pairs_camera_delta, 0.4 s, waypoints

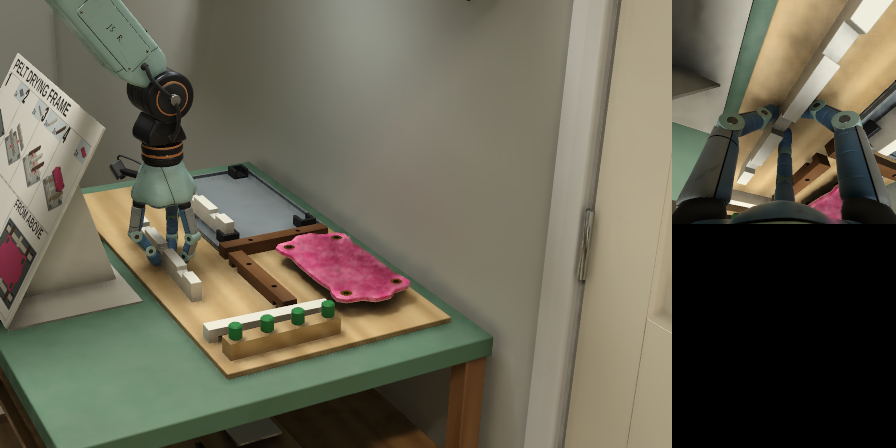R -254 45 1676, -2 92 40, 89 -16 42, 26, tips 0 -16 148, 20 13 147, -20 13 147. Base. Camera 732, 3 -92 -39

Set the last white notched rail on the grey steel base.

position x=+0 y=-4 z=-1 grip=-16 thumb thumb_x=+0 thumb_y=+5 thumb_z=-2 index index_x=-2 index_y=-8 index_z=-1 middle middle_x=+1 middle_y=-8 middle_z=-1
